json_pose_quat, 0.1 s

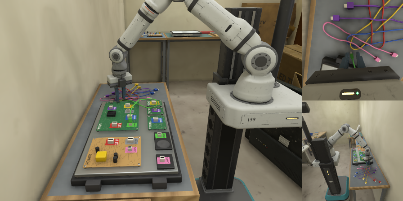R -148 -556 34, -10 -3 -99, -41 91 2, 22. Base. Camera 873 -448 468, -91 4 -41, 5 100 -1
{"arm": {"position": [-0.148, -0.556, 0.034], "rotation": [0.053, 0.210, -0.976, 0.002], "gripper": 0.022}, "base": [0.000, 0.000, 0.000]}

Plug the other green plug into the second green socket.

{"arm": {"position": [-0.148, -0.556, 0.022], "rotation": [0.049, 0.212, -0.976, 0.003]}}
